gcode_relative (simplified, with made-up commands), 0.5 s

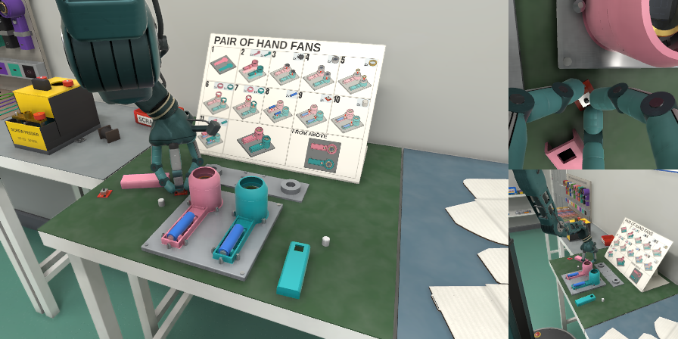R 282 281 19, -14 -24 -96, -99 2 14, 11, tips 0 -18 153, 5 3 147, -15 9 153. Base. Camera -22 -266 422, 59 62 -51, 72 -69 0

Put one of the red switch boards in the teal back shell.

G91 G1 X-27.5 Y-8.4 Z25.0 A-0.2 B-0.5 C0.1 S0.0
M100 (thumb) 0.0 -3.8 2.4
M100 (index) 5.0 2.7 3.4
M100 (middle) -4.5 3.0 2.9
